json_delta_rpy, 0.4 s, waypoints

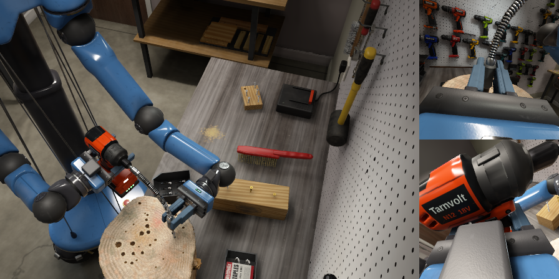R 520 210 419, -42 91 0, 85 39 -35, 62. L 721 264 322, 42 -88 22, -90 -43 -2, 21. Base. Camera 1134 203 1214, -55 24 -80, 42 91 -2

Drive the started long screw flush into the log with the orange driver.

{"right": {"position": {"x": 2.3, "y": -0.2, "z": -4.4}, "rotation": {"roll": -0.7, "pitch": 0.8, "yaw": 0.0}, "grip": 0.60}, "left": {"position": {"x": -0.6, "y": -1.7, "z": -14.2}, "rotation": {"roll": 0.4, "pitch": 0.9, "yaw": -0.4}, "grip": 0.00}, "base": {"forward": -0.1, "left": 0.0, "turn_left": 0.0}}
